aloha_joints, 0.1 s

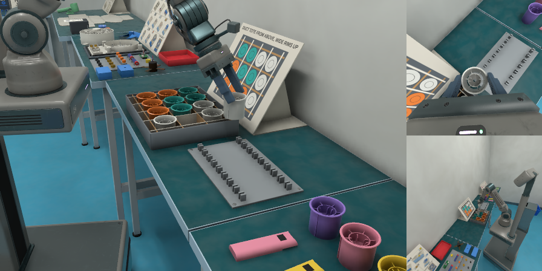R joints -14 34 -35 116 71 10 -50, 599 -169 901, 47 -26 -85, -49 -87 0, 61. Torso joints 493. Base. Camera 423 -1113 1236, 9 90 -43, 99 -10 -1
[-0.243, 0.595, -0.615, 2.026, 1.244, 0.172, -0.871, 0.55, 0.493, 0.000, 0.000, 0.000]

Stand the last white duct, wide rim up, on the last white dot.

[-0.121, 0.484, -0.411, 2.151, 1.324, 0.024, -0.998, 0.46, 0.493, 0.000, 0.000, 0.000]
